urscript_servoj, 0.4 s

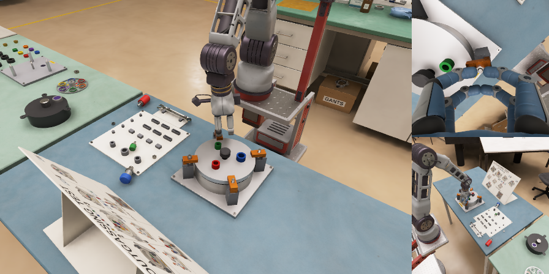R joints -11 16 127 11 41 147, 663 108 94, -8 11 -99, -81 -59 1, 8, tips 19 -12 130, 18 12 130, -18 7 131, -18 -6 132. Torso joints 421. Base. Camera 1277 475 665, -62 -45 -64, -60 80 2
servoj([-0.1973, 0.2796, 2.2104, 0.1854, 0.7232, 2.5669])
rq_move(239)
set_thumb([0.019, -0.012, 0.130])
set_index([0.018, 0.012, 0.130])
set_middle([-0.018, 0.007, 0.131])
set_ring([-0.018, -0.006, 0.132])
set_torso([0.421])
set_base([0.000, 0.000, 0.0000])

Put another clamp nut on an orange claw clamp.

servoj([-0.1949, 0.2851, 2.2085, 0.1910, 0.7219, 2.5589])
rq_move(221)
set_thumb([0.019, -0.017, 0.130])
set_index([0.018, 0.018, 0.130])
set_middle([-0.018, 0.012, 0.130])
set_ring([-0.018, -0.012, 0.130])
set_base([0.000, 0.000, 0.0004])
